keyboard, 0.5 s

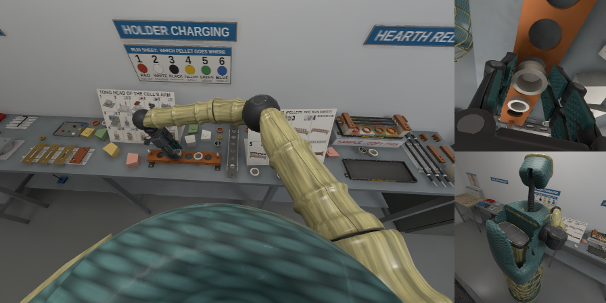R -270 701 505, 32 95 -2, 6 0 100, 45. Base. Camera 1640, 0 81 59, 100 0 0

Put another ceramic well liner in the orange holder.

> d2 f4 w2 x5
